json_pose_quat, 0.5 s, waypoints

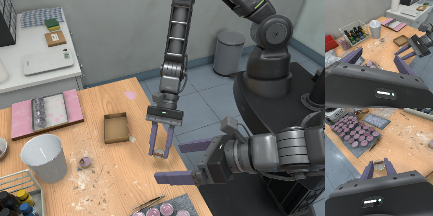R 486 -21 70, 34 60 -72, 87 -49 0, 37. L 486 123 226, 68 -49 -55, -69 -69 -24, 110. Camera 597 437 721, -19 -70 -69, -96 27 0
{"right": {"position": [0.486, -0.021, 0.070], "rotation": [0.186, -0.802, -0.468, -0.322], "gripper": 0.037}, "left": {"position": [0.486, 0.123, 0.226], "rotation": [0.078, 0.791, -0.388, 0.467], "gripper": 0.110}}

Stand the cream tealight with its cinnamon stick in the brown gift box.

{"right": {"position": [0.576, -0.187, 0.065], "rotation": [0.090, -0.901, -0.224, -0.361], "gripper": 0.034}, "left": {"position": [0.486, 0.122, 0.226], "rotation": [0.077, 0.791, -0.388, 0.467]}}
